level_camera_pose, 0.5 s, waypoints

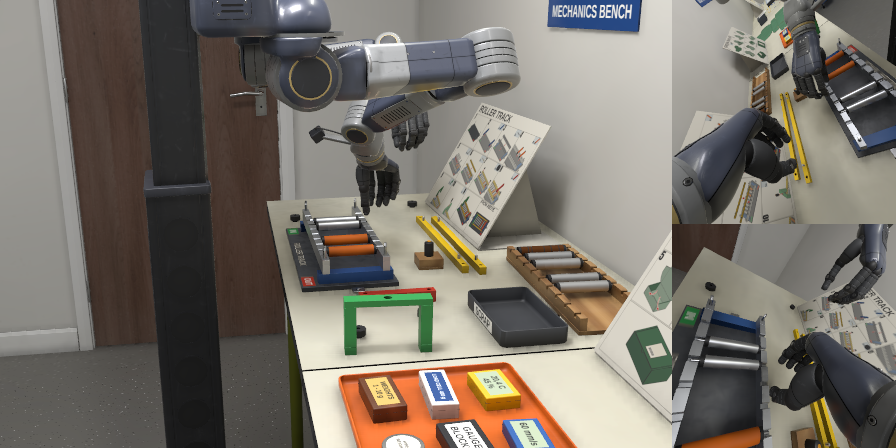R 67 405 1554, 0 100 10, 32 -9 94, 38, tips 15 20 124, 21 72 126, 4 73 125, -13 73 121, -28 75 109. L 146 308 1739, 0 100 0, -31 0 95, 26, tips 15 -26 125, 21 -67 126, 4 -67 125, -13 -68 122, -27 -69 109. Base. Camera 511, 0 28 96, 100 2 0
R517601639500600510532491594038t500500500i500500500m500500500r500500500l500500500 L537577685500600500469500595026t500500500i500500500m500500500r500500500l500500500 B500500500

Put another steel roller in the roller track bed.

R536603623501600504579497561037l500500501
